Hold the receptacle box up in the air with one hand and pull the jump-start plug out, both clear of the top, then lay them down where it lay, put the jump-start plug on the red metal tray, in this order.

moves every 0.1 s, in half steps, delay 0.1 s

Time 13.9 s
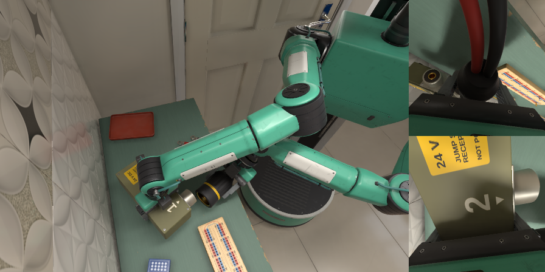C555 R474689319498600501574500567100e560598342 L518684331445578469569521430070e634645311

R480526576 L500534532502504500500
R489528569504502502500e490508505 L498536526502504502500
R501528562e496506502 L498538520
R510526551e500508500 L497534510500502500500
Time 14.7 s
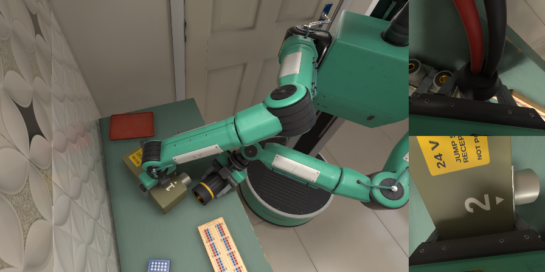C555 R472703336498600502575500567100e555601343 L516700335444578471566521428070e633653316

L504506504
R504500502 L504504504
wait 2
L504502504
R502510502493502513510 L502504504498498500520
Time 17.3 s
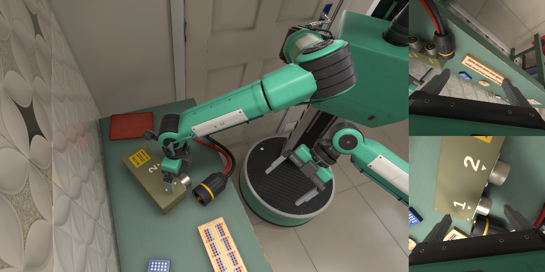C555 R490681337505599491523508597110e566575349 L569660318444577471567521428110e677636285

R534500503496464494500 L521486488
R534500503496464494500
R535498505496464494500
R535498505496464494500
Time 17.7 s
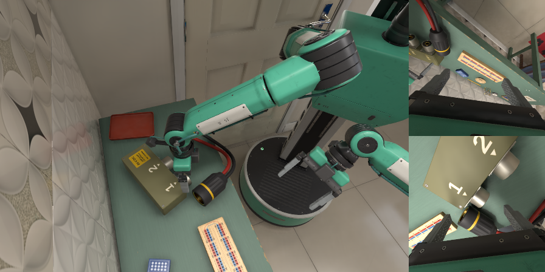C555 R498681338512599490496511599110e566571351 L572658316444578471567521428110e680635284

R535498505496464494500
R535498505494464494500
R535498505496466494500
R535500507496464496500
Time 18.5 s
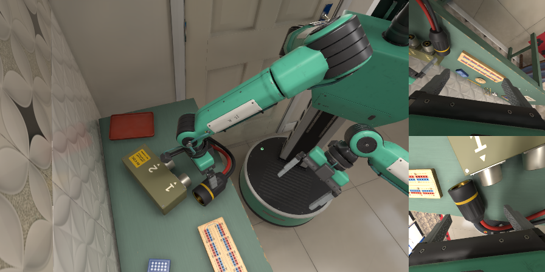C555 R512681340524597493445520581110e569567353 L572658316444578471567521429110e680635284

R524496504496474496500
R516498505498484498500
R510500503500492498500
hold
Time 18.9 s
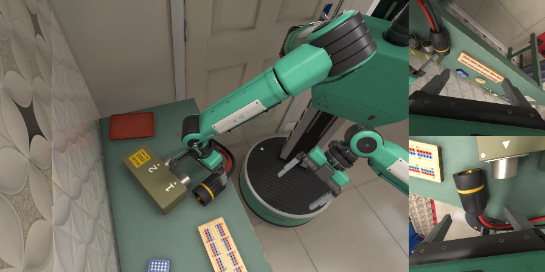C555 R516681340527596495433523571110e570565354 L572658316444578471567521429110e680635284

hold
hold
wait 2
L500500500
L498500500
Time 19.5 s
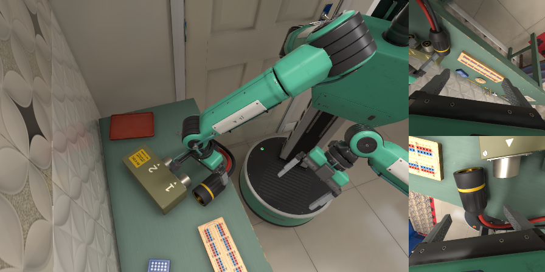C555 R517681340528596495433523570110e570565354 L572659316444578471567521429110e680635284

hold
hold
hold
R508514497502500498482
R515530493504500496500
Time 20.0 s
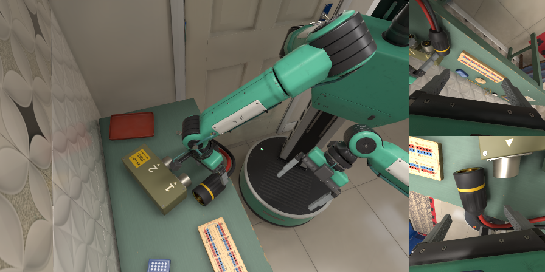C555 R517682340528596495433523570108e569566353 L572659316444578471567521429110e679635284

R519544491502500496500
R519550493500500498500
R522554498
R520552500
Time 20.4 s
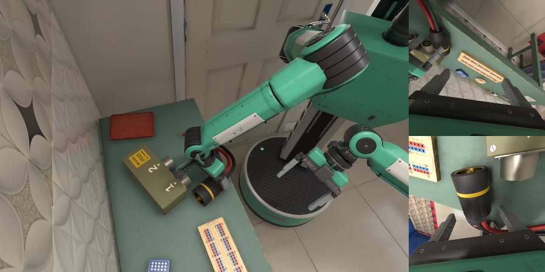C555 R521692338531595497433524571092e567573349 L572659316444578471567521429110e679635284

R516542501e499534482
R512532499500500500500e505534482
R508518499
hold
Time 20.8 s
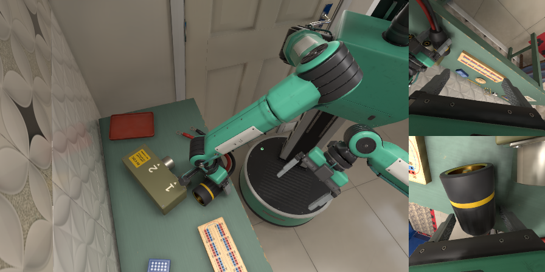C555 R524702338531595497434524571092e568579346 L572659316444578471567521429110e679635284

hold
R502498502500500500460
R502498502500500500460
R502498502500500500460
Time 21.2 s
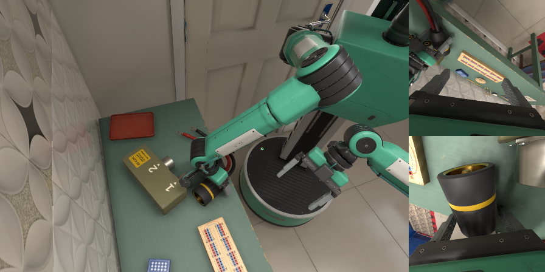C555 R524702338531595497434524571069e568579346 L572659316444578471567521428110e679635284

R502498500500500500490
R502494500500500500490 L502498502
R502476502500502500490
R500452504500504500500
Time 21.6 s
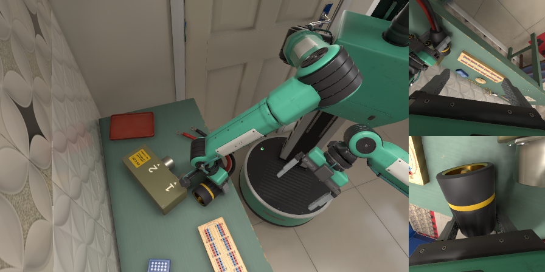C555 R524699338531595497434524571069e568578347 L572659316444578471567521429110e679635284

R496420504498504500500
R496396506500506500500
R497386508500506500500
R495388508502506500500
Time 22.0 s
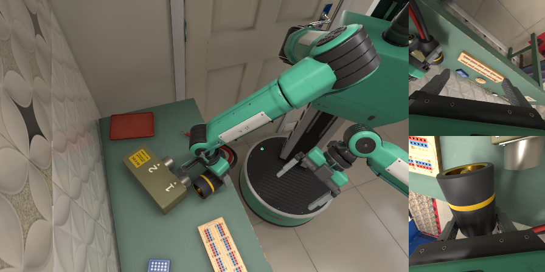C555 R523681339531595495437525573069e575566352 L572659316444578471567521429110e679635284

R489392513502508500500
R479394518502510500500e510458529
R468406527502512500500e494464529
R457424535502518500500e480476524
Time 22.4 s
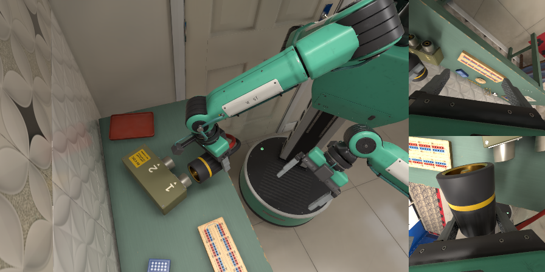C555 R518660343530595492442525578069e579556359 L572659316444578471567521429110e679635284

R447444540502526500500e469488518
R441458543502532500500e459494515
R436474549502536500500e449500512
R428484556502536500500e439504513
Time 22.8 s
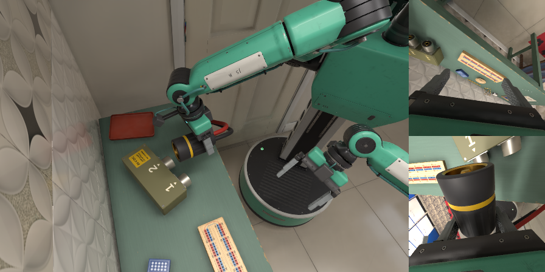C555 R503652353528595484466525590069e570553364 L572659316444578471567521429110e679635284

R422490560502536500500e431510513
R422492560502534500500e431512515
R422490560502534500500e431514517
R422490560504536500500e433516519
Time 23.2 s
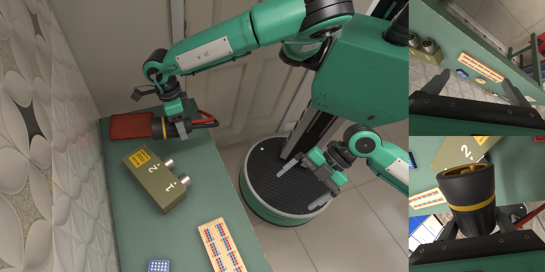C555 R485652366523595477491525596069e555554368 L571659316444578471567521429110e679635284

R420490560504536500500e433518521
R420490560502536500500e434520523
R422490560502536500500e434522527
R422490560502536500500e434524529
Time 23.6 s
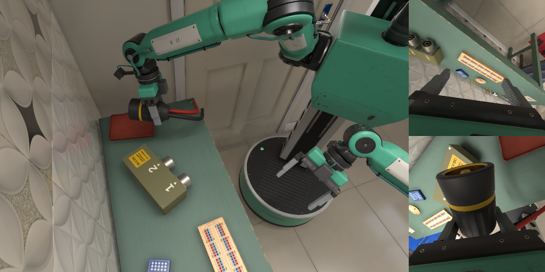C555 R466652379516595472518525595069e541557375 L571659316444578471567521428110e680635284

R422490560502534500500e436526529
R422490560500534500500e436528531
R424490558500534500500e440530533
R430490553502532500500e444530532
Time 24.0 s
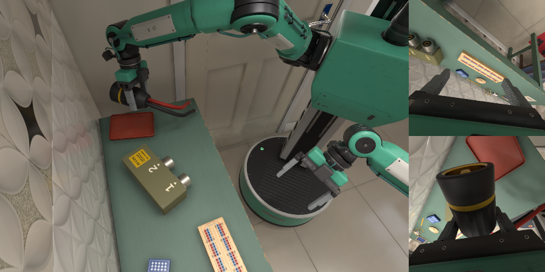C555 R448651392508595469542525587069e528562382 L571659316444578471567521428110e680635284

R447490542502524500500
R466490529500516500500
R487488513500508500500
R500488504
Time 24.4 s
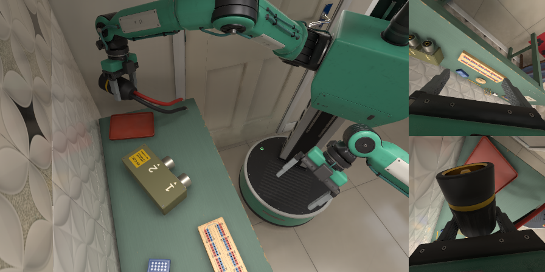C555 R441652398504595468551525582069e522565387 L571659316444578471567521428110e680635284

R504488500502500498500
hold
hold
hold
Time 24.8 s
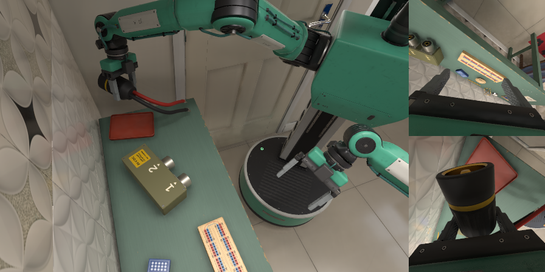C555 R441651397504595469551525582069e522565386 L571659316444578471567521429110e680635284

hold
R506490502502500496500
hold
hold
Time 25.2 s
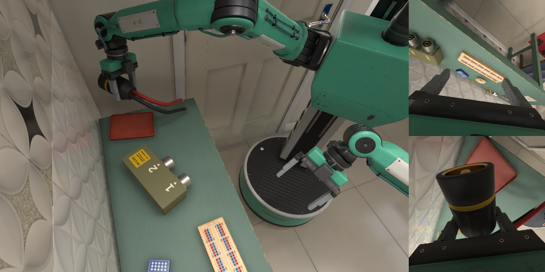C555 R441651397505595469551524583069e521566386 L572659316444578471567521429110e680635284

hold
hold
hold
hold
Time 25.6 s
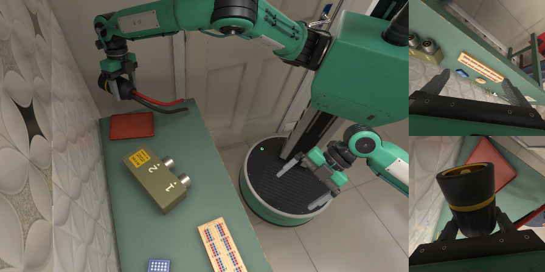C555 R441651397505595469551524583069e521566386 L572659316444578471567521429110e680635284

hold
hold
R504508502
R504530502
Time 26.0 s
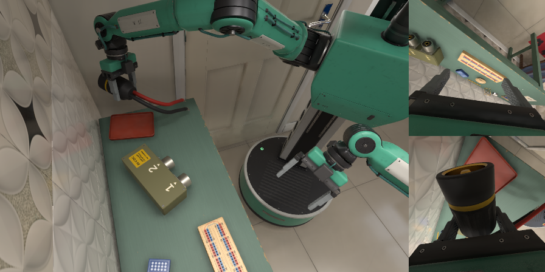C555 R441653397505595469551524583069e521566386 L572659316444578471567521429110e680635284

R502554504
R500568504
R502574504
R504574502
